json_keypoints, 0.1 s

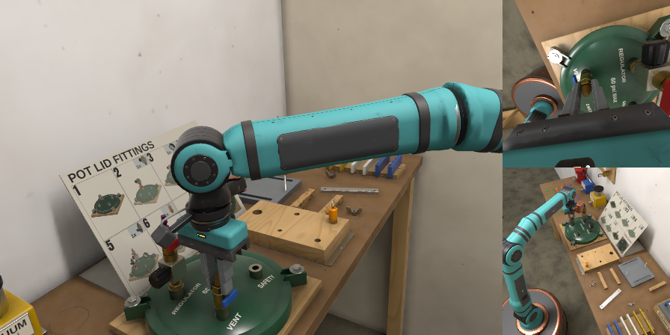R 392 602 1003, 0 0 -100, 92 39 0, 21. Camera -115 829 1429, 79 -48 -37, -55 -83 -8
{"arm": {"points": [391.6, 601.9, 1123.2, 372.9, 593.6, 1003.2, 410.5, 609.5, 1003.2]}}

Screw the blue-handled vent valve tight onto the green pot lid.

{"arm": {"points": [391.3, 601.3, 1122.7, 365.1, 589.8, 1002.8, 417.4, 611.9, 1002.6]}}
